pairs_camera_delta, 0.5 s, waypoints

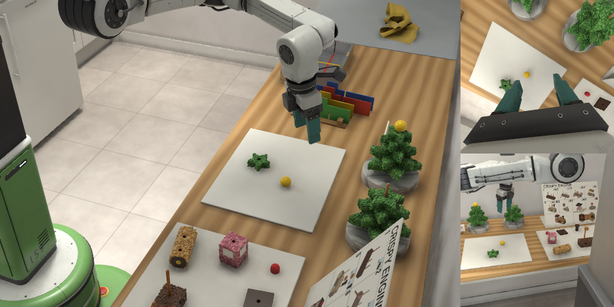R 184 -57 1335, 17 76 63, 34 55 -76, 64. Base. Camera 971, 0 -80 -60

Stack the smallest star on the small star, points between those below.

position x=-87 y=-30 z=+80 rotation rx=-0.1 ry=-11.0 rz=-8.0 | base forward=+0 left=+0 turn_left=+0.0
